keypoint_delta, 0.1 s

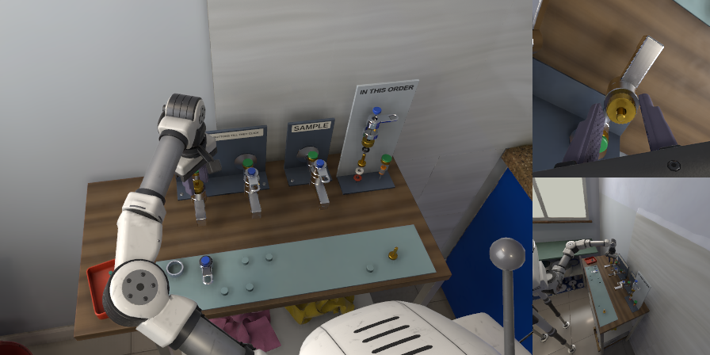R -140 814 665, 1 100 0, -59 1 -81, 38. Base. Camera 924, 2 76 64, 100 -3 0

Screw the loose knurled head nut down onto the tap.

R500501501473500509527499488
